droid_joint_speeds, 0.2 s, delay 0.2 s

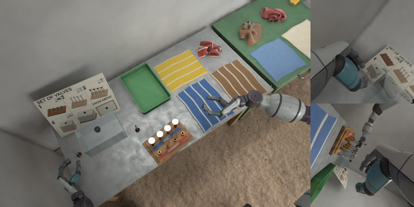R joints 91 69 -60 106 -14 31 2, 798 -221 174, 88 47 -1, -47 88 0, 41, tips 21 27 153, 30 88 155, 6 89 154. L joints 74 55 -24 71 68 -18 66, 983 594 116, 76 -60 -26, -64 -77 -9, 34, tips 21 -31 153, 29 -85 155, 5 -85 154. Torso joints 293. Base. Camera 526 261 1268, 37 -20 -91, -58 -81 -6

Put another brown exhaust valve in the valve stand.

[0.00, 0.00, 0.00, 0.00, 0.00, 0.00, 0.00, 0.65, 0.000, 0.000, 0.000, 0.000, 0.000, 0.000, 0.000, 0.000, 0.000, 0.10, -0.19, -0.04, -0.23, -0.02, 0.03, -0.06, 0.72, 0.000, 0.000, 0.000, 0.000, 0.000, 0.000, 0.000, 0.000, 0.000, 0.000, 0.000, 0.000, 0.00]
